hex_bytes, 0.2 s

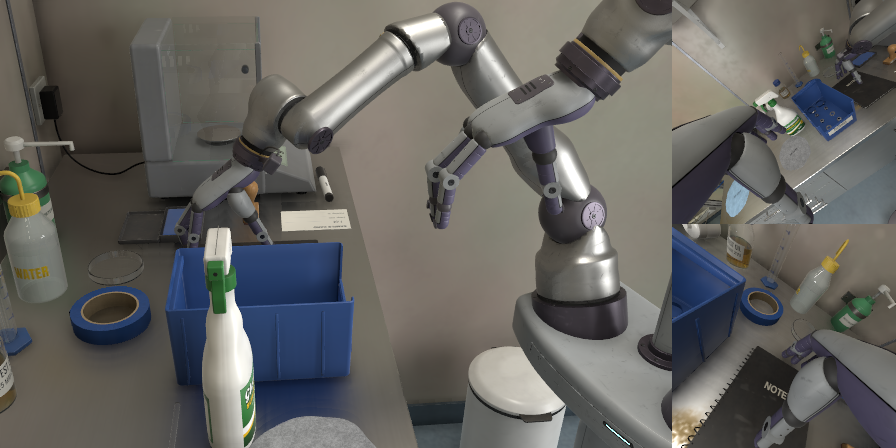R -166 593 985, 14 99 -4, -99 14 -7, 106, tips 16 -12 136, 28 115 137, 6 116 138, -18 116 134. L 174 345 671, 0 100 0, 100 0 5, 106, tips 17 12 136, 28 -115 137, 6 -116 138, -18 -116 134. Camera 643, 1 48 87, 100 -1 0

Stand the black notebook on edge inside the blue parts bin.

82C8AF7E68008008000008008008008008008008008008008008008008007FF800800800800000800800800800800800800800800800800800
